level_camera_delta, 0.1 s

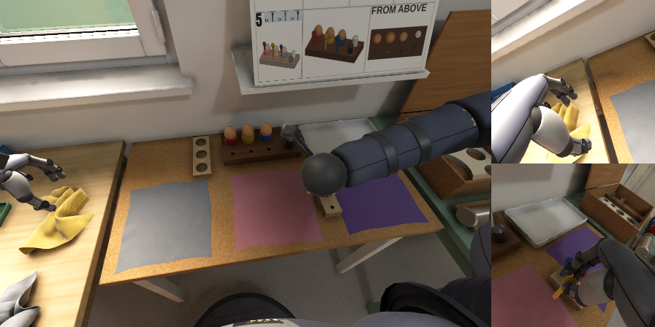R 192 468 323, -8 96 26, 84 -8 53, 2, tips 16 37 124, 24 55 125, 7 52 126, -10 42 56, -22 42 51. L -411 397 238, 16 98 6, 34 0 -94, 65, tips 15 -7 124, 24 -87 125, 6 -87 125, -10 -40 66, -21 -39 59. Base. Head -10 52. Camera 610, 0 79 62, 100 0 0

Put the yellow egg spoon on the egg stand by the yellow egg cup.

R480500516501484499498t501511496i499494498m499494497r500500500l500500500 L500500500500500500501t500501500i500500500m500500500r500500500l500500500
